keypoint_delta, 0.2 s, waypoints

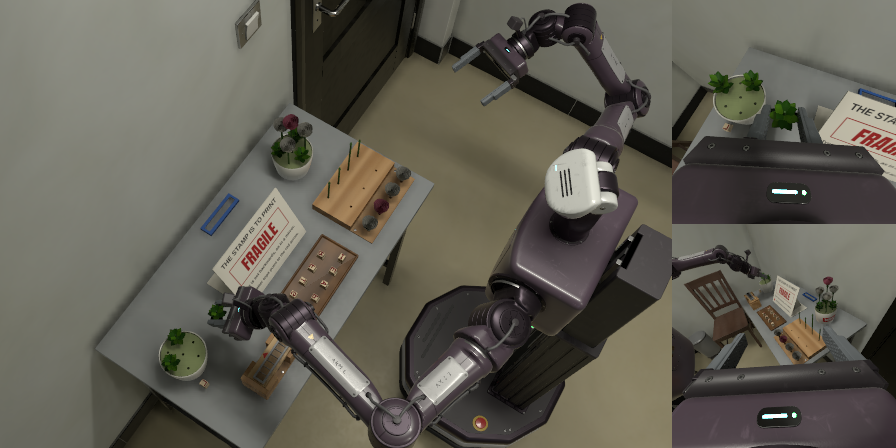R 367 1423 1014, -79 38 -48, -47 13 87, 110. L -215 1622 508, -69 69 21, 28 0 96, 38. Base. Camera 2565, 3 91 41, 100 -3 0

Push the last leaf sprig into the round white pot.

R500500500500500500500500500 L490503489495499487503499507 B500500500
